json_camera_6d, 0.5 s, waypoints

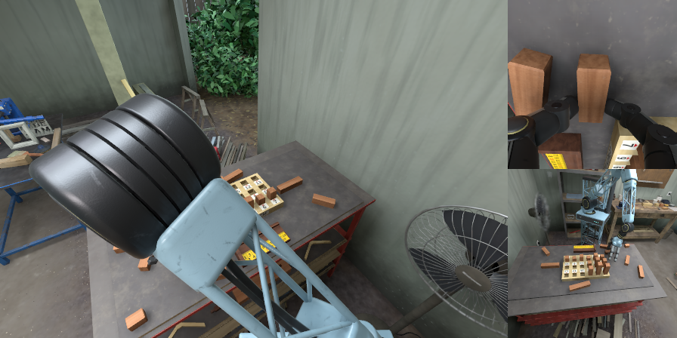R -204 315 820, 30 60 74, -50 -57 66, 27, tips 0 -27 176, 30 119 161, 0 23 178, -30 118 162. Base. Camera 822, 0 -76 -65
{"arm": {"position": [-0.204, 0.315, 0.820], "rotation": [-0.816, 0.563, -0.129, -0.497, -0.569, 0.655], "gripper": 0.027, "thumb": [0.000, -0.027, 0.176], "index": [0.030, 0.119, 0.161], "middle": [0.000, 0.023, 0.178], "ring": [-0.030, 0.118, 0.162]}, "base": [0.000, 0.000, 0.000]}

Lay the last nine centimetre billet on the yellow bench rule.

{"arm": {"position": [-0.193, 0.273, 0.786], "rotation": [-0.906, 0.422, -0.038, -0.334, -0.657, 0.676], "gripper": 0.012, "thumb": [0.000, -0.016, 0.172], "index": [0.030, 0.105, 0.171], "middle": [0.000, 0.006, 0.172], "ring": [-0.030, 0.105, 0.171]}, "base": [0.000, 0.000, 0.000]}
